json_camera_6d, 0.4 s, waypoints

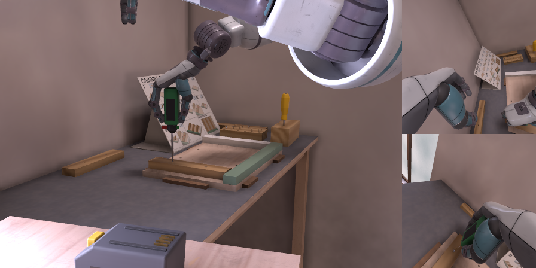R -88 -51 1298, -1 98 21, -98 -5 18, 36, tips 20 28 153, 29 83 154, 5 85 154. L -199 -331 1257, -1 98 21, 19 21 -96, 46, tips 21 -25 153, 29 -91 154, 6 -92 155. Base. Camera 1259, 0 -98 -21
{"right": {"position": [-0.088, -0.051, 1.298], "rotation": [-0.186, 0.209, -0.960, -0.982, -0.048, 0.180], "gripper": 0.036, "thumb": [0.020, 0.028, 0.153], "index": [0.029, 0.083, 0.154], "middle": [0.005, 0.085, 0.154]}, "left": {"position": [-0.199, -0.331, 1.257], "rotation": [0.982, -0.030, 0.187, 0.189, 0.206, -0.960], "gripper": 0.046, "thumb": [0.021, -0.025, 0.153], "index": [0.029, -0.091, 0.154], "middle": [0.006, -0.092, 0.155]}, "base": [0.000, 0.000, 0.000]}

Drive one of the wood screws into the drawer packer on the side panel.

{"right": {"position": [-0.087, -0.039, 1.303], "rotation": [-0.193, 0.210, -0.958, -0.981, -0.047, 0.188], "gripper": 0.021, "thumb": [0.025, 0.063, 0.143], "index": [0.029, 0.062, 0.147], "middle": [0.006, 0.072, 0.150]}, "left": {"position": [-0.201, -0.331, 1.258], "rotation": [0.982, -0.031, 0.186, 0.189, 0.204, -0.961], "gripper": 0.047, "thumb": [0.022, -0.024, 0.153], "index": [0.029, -0.091, 0.154], "middle": [0.006, -0.092, 0.154]}, "base": [0.000, 0.000, 0.000]}
